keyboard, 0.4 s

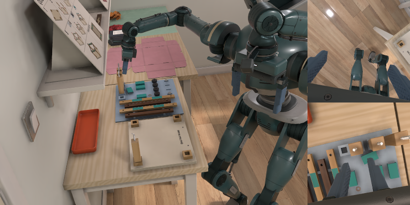R -202 690 1374, -26 97 -2, -9 0 100, 32. L 225 442 662, 0 100 0, -65 0 76, 110. Base. Camera 840, -4 55 84, 100 8 0

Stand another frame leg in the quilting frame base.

R> a26 f28 s3
